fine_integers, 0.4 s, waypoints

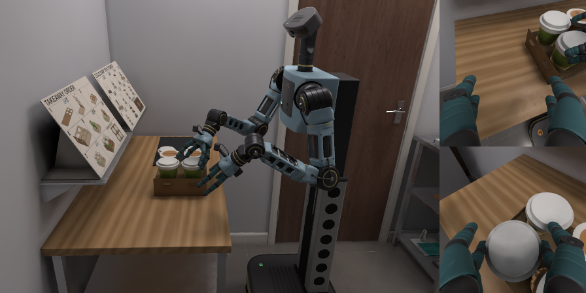R 519 99 143, 50 50 -71, 71 -70 0, 112, tips 18 -64 132, 19 64 131, -19 56 134, -19 -53 135. L 448 292 150, 67 -24 -71, -34 -94 0, 112, tips 19 66 131, 19 -66 131, -19 -66 131, -19 66 131. Base. Camera 488 1390 717, -6 -93 -37, -100 6 2
51875,9924,14256,-24525,-10226,-10190,11159,1845,-6408,13151,1857,6370,13133,-1857,5573,13439,-1857,-5314,13501,44823,29218,14984,27446,-4847,11401,11170,1865,6605,13117,1857,-6629,13108,-1857,-6627,13122,-1857,6605,13124,0,0,0

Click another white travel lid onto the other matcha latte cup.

51862,9857,14115,-24520,-10235,-10186,11170,1847,-6653,13100,1857,6602,13109,-1857,3924,13870,-1857,-4092,13889,44914,29250,14953,27450,-4846,11387,11170,1864,6595,13152,1857,-6643,13077,-1857,-6612,13068,-1857,6604,13063,4,-11,0
